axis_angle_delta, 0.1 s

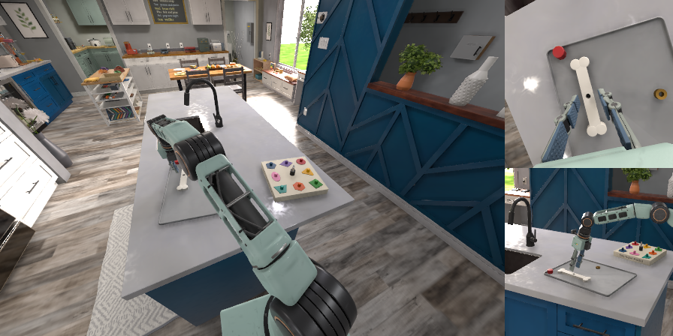R 722 282 70, 27 -2 -96, -5 -100 0, 44. Base. Head -16 41. Camera 2 112 629, 73 -20 -65, -27 -96 0

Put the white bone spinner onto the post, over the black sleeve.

position: 0.1 0.4 -0.6; rotation: 0.40 -0.76 -0.50 0.8
base: 0.0 0.0 0.0
